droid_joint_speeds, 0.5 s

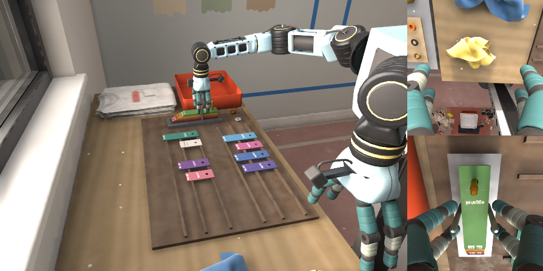R joints 53 76 -58 73 83 -83 -94, 450 -555 878, 0 0 -100, 3 100 0, 43, tips 19 -30 130, 19 30 131, -19 30 131, -19 -30 131. L joints 98 64 -79 114 -79 106 -38, 418 258 1072, 0 0 -100, 0 -100 0, 112, tips 19 66 131, 19 -66 131, -19 -66 131, -19 66 131. Torso joints 690. Base. Camera 704 509 1434, -20 -82 -54, -97 25 -1

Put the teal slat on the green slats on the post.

[0.34, -0.39, -0.05, -0.14, -0.20, -0.27, 0.21, 0.60, 0.000, 0.000, 0.000, 0.000, 0.000, 0.000, 0.000, 0.000, 0.000, 0.000, -0.002, 0.000, 0.00, 0.00, 0.00, 0.00, 0.00, 0.00, 0.00, 0.00, 0.000, 0.000, 0.000, 0.000, 0.000, 0.000, 0.000, 0.000, 0.000, 0.000, 0.000, 0.000, 0.001, 0.000, 0.000, 0.000]
